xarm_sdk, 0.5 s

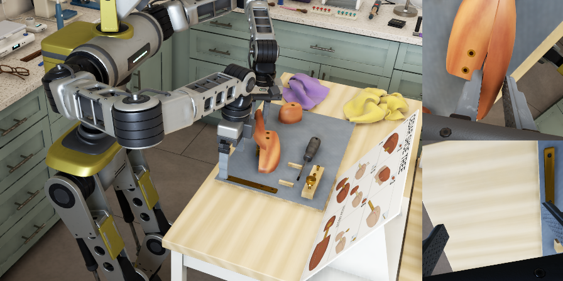R 400 -99 161, 0 0 -100, 0 100 0, 110. L 385 186 113, -1 0 -100, -92 -40 1, 24. Base. Camera 684 -1082 876, -27 79 -55, 94 35 4
right.set_servo_cartesian([399.9, -98.9, 160.6, 180.0, 0.0, 180.0])
right.set_gripper_position(850)
left.set_servo_cartesian([384.8, 185.6, 113.4, 179.6, 0.1, -66.7])
left.set_gripper_position(189)
base.move(0.0, 0.0, 0.0)

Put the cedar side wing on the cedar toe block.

right.set_servo_cartesian([400.0, -99.0, 160.0, 180.0, 0.0, 180.0])
left.set_servo_cartesian([370.9, 175.7, 100.4, 179.4, 0.0, -75.6])
left.set_gripper_position(159)
base.move(0.0, -0.1, 0.0)
